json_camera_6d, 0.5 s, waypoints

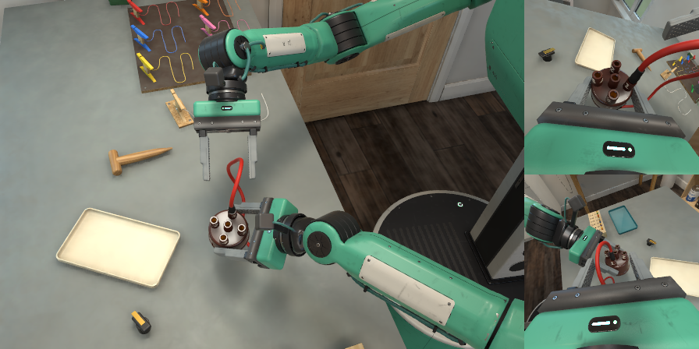R -55 -2 828, 4 100 -7, -100 3 -4, 66. L -59 100 875, -80 2 60, 27 -88 39, 73. Camera 875, 1 -63 -78
{"right": {"position": [-0.055, -0.002, 0.828], "rotation": [0.035, -0.073, -0.997, -0.999, 0.035, -0.037], "gripper": 0.066}, "left": {"position": [-0.059, 0.100, 0.875], "rotation": [-0.536, -0.471, -0.701, 0.271, -0.882, 0.386], "gripper": 0.073}}

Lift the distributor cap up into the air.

{"right": {"position": [-0.053, 0.039, 0.833], "rotation": [0.035, -0.073, -0.997, -0.999, 0.034, -0.037], "gripper": 0.032}, "left": {"position": [-0.059, 0.100, 0.875], "rotation": [-0.535, -0.471, -0.701, 0.271, -0.882, 0.386], "gripper": 0.063}}
